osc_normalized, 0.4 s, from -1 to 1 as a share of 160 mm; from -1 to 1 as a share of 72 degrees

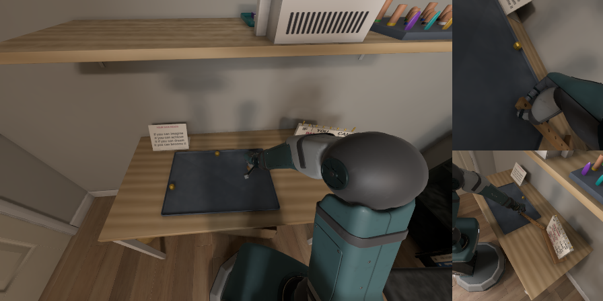R 474 288 792, 14 -12 -98, 67 75 0, 9, tips 15 31 124, 15 66 125, 7 44 66. Base. Head 26 49. Camera 11 207 1437, 60 28 -75, 43 -90 0

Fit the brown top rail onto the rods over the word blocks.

[-0.004, 0.001, 0.177, 0.000, 0.000, 0.000, 1.00, 0.000, 0.000, 0.000, 0.000, 0.000, 0.000, 0.000, 0.007, -0.018, 0.000, 0.000, 0.000, 0.000, 0.000]
